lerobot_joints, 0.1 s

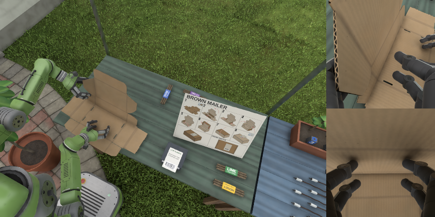R joints -40 -48 61 75 -22 -61 -19, 463 -33 31, 76 1 -65, -1 100 0, 69, tips 19 -43 147, 18 42 147, -18 43 146, -18 -43 147. L joints 10 3 60 36 86 -116 55, 595 104 142, 16 -72 -68, -95 -31 11, 54, tips 18 29 146, 18 -42 148, -18 -34 147, -18 29 146. Torso joints 787. Base. Camera 201 -523 1079, 45 17 -88, 42 -91 3
{"right_j1.pos": -40.3, "right_j2.pos": -48.0, "right_j3.pos": 60.7, "right_j4.pos": 74.6, "right_j5.pos": -21.6, "right_j6.pos": -61.0, "right_j7.pos": -19.4, "right_grip.pos": 55, "right_thumb_x.pos": 18.7, "right_thumb_y.pos": -43.1, "right_thumb_z.pos": 147.2, "right_index_x.pos": 18.4, "right_index_y.pos": 42.1, "right_index_z.pos": 146.9, "right_middle_x.pos": -18.4, "right_middle_y.pos": 42.7, "right_middle_z.pos": 146.4, "right_ring_x.pos": -18.4, "right_ring_y.pos": -43.0, "right_ring_z.pos": 147.0, "left_j1.pos": 10.3, "left_j2.pos": 3.1, "left_j3.pos": 59.8, "left_j4.pos": 36.3, "left_j5.pos": 86.2, "left_j6.pos": -116.2, "left_j7.pos": 55.2, "left_grip.pos": 43, "left_thumb_x.pos": 18.4, "left_thumb_y.pos": 28.8, "left_thumb_z.pos": 146.4, "left_index_x.pos": 18.4, "left_index_y.pos": -41.5, "left_index_z.pos": 147.7, "left_middle_x.pos": -18.4, "left_middle_y.pos": -34.0, "left_middle_z.pos": 147.1, "left_ring_x.pos": -18.4, "left_ring_y.pos": 28.9, "left_ring_z.pos": 146.4, "t1.pos": 786.8, "forward.pos": 0.0, "left.pos": 0.0, "turn_left.pos": 0.0}

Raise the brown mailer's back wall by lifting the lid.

{"right_j1.pos": -40.3, "right_j2.pos": -47.6, "right_j3.pos": 60.2, "right_j4.pos": 73.9, "right_j5.pos": -21.5, "right_j6.pos": -60.6, "right_j7.pos": -19.3, "right_grip.pos": 57, "right_thumb_x.pos": 19.7, "right_thumb_y.pos": -40.1, "right_thumb_z.pos": 146.2, "right_index_x.pos": 18.4, "right_index_y.pos": 47.9, "right_index_z.pos": 147.0, "right_middle_x.pos": -18.4, "right_middle_y.pos": 42.6, "right_middle_z.pos": 146.3, "right_ring_x.pos": -18.4, "right_ring_y.pos": -43.1, "right_ring_z.pos": 146.6, "left_j1.pos": 10.3, "left_j2.pos": 3.3, "left_j3.pos": 61.6, "left_j4.pos": 34.8, "left_j5.pos": 90.2, "left_j6.pos": -124.8, "left_j7.pos": 52.2, "left_grip.pos": 33, "left_thumb_x.pos": 18.4, "left_thumb_y.pos": 21.4, "left_thumb_z.pos": 144.9, "left_index_x.pos": 18.4, "left_index_y.pos": -28.4, "left_index_z.pos": 144.7, "left_middle_x.pos": -18.4, "left_middle_y.pos": -21.1, "left_middle_z.pos": 144.3, "left_ring_x.pos": -18.4, "left_ring_y.pos": 17.9, "left_ring_z.pos": 143.4, "t1.pos": 786.4, "forward.pos": 0.0, "left.pos": 0.0, "turn_left.pos": 0.0}
